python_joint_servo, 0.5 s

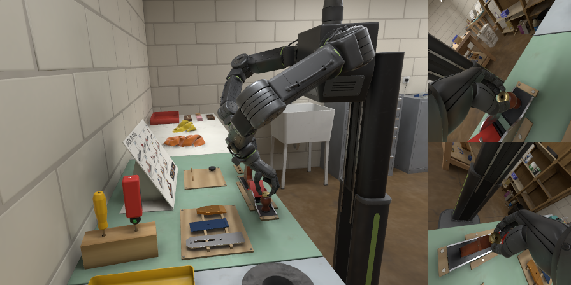R joints 84 40 -126 109 116 -47 -92, 322 -120 986, 1 -1 -100, -75 66 -1, 18, tips 11 24 104, 21 56 105, 5 54 105, -8 33 51, -18 33 46. L joints 67 28 -116 101 95 -77 -122, 282 123 926, 0 0 -100, 97 -25 1, 21, tips 14 -22 104, 21 -55 105, 5 -57 105, -8 -36 47, -18 -35 43. Torso joints 924. Base. Camera 421 1016 1357, 4 -96 -27, -100 -3 -3
right.servo_j([1.468, 0.705, -2.194, 1.901, 2.023, -0.815, -1.612])
right.gripper.move(0.018)
right.move_thumb(0.011, 0.024, 0.104)
right.move_index(0.021, 0.056, 0.105)
right.move_middle(0.005, 0.054, 0.105)
right.move_ring(-0.008, 0.033, 0.051)
right.move_little(-0.018, 0.033, 0.046)
left.servo_j([1.167, 0.487, -2.023, 1.756, 1.650, -1.339, -2.133])
left.gripper.move(0.021)
left.move_thumb(0.014, -0.022, 0.104)
left.move_index(0.021, -0.055, 0.105)
left.move_middle(0.005, -0.057, 0.105)
left.move_ring(-0.008, -0.036, 0.047)
left.move_little(-0.018, -0.035, 0.043)
torso.move(0.924)
base.move(0.000, 0.000, 0.000)

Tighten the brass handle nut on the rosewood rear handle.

right.servo_j([1.363, 0.960, -2.149, 2.118, 1.410, -0.431, -0.585])
right.gripper.move(0.003)
right.move_thumb(0.016, 0.037, 0.101)
right.move_index(0.019, 0.049, 0.103)
right.move_middle(0.005, 0.049, 0.103)
right.move_ring(-0.008, 0.034, 0.049)
right.move_little(-0.018, 0.034, 0.044)
left.servo_j([1.212, 0.551, -2.072, 1.765, 1.771, -1.156, -1.979])
left.gripper.move(0.028)
left.move_thumb(0.013, -0.019, 0.104)
left.move_index(0.021, -0.059, 0.105)
left.move_middle(0.005, -0.060, 0.105)
left.move_ring(-0.008, -0.036, 0.048)
left.move_little(-0.018, -0.035, 0.044)
